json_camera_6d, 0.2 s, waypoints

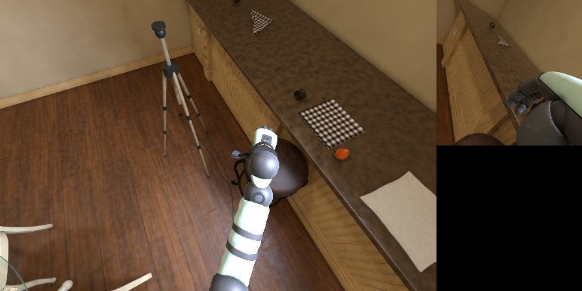R 147 -4 699, 6 26 96, 28 -93 24, 76, tips 15 2 125, 25 93 126, 5 93 126, -15 93 122, -37 92 108. Base. Head 9 62. Camera 978, 0 -47 -88
{"arm": {"position": [0.147, -0.004, 0.699], "rotation": [-0.958, -0.253, 0.132, 0.278, -0.931, 0.236], "gripper": 0.076, "thumb": [0.015, 0.002, 0.125], "index": [0.025, 0.093, 0.126], "middle": [0.005, 0.093, 0.126], "ring": [-0.015, 0.093, 0.122], "little": [-0.037, 0.092, 0.108]}, "base": [0.000, 0.000, 0.000], "head": [0.151, 1.080]}

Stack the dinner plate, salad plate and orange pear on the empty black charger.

{"arm": {"position": [0.147, -0.004, 0.699], "rotation": [-0.958, -0.252, 0.134, 0.278, -0.931, 0.236], "gripper": 0.076, "thumb": [0.015, 0.002, 0.125], "index": [0.025, 0.093, 0.126], "middle": [0.005, 0.094, 0.126], "ring": [-0.015, 0.093, 0.122], "little": [-0.037, 0.091, 0.108]}, "base": [0.025, -0.048, -0.071], "head": [0.154, 1.079]}
